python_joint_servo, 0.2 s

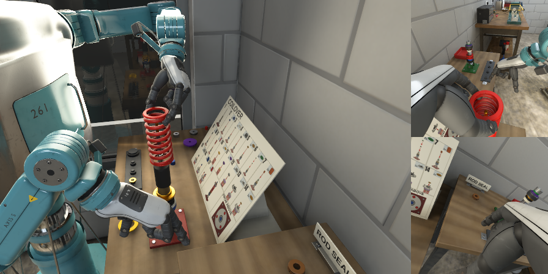R joints 17 17 -5 134 17 -102 23, 439 -220 920, 0 14 -99, 100 -4 0, 72, tips 15 -12 123, 16 105 124, 6 44 74. L joints 102 40 -91 117 95 -43 55, 403 -13 1067, -41 -45 -79, -80 59 9, 29, tips 15 -17 124, 15 -77 125, 6 -45 62. Torso joints 302. Base. Camera 573 -535 1329, -10 85 -51, 99 12 0
right.servo_j([0.291, 0.289, -0.085, 2.333, 0.300, -1.778, 0.403])
right.gripper.move(0.072)
right.move_thumb(0.015, -0.012, 0.123)
right.move_index(0.016, 0.105, 0.124)
right.move_middle(0.006, 0.044, 0.074)
left.servo_j([1.775, 0.693, -1.588, 2.040, 1.651, -0.754, 0.956])
left.gripper.move(0.029)
left.move_thumb(0.015, -0.017, 0.124)
left.move_index(0.015, -0.077, 0.125)
left.move_middle(0.006, -0.045, 0.062)
torso.move(0.302)
base.move(0.000, 0.000, 0.000)

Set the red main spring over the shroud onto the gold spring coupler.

right.servo_j([0.290, 0.289, -0.085, 2.333, 0.299, -1.778, 0.403])
right.move_index(0.016, 0.106, 0.124)
left.servo_j([1.754, 0.695, -1.599, 2.044, 1.621, -0.738, 0.959])
left.gripper.move(0.014)
left.move_thumb(0.018, -0.043, 0.118)
left.move_index(0.017, -0.053, 0.119)
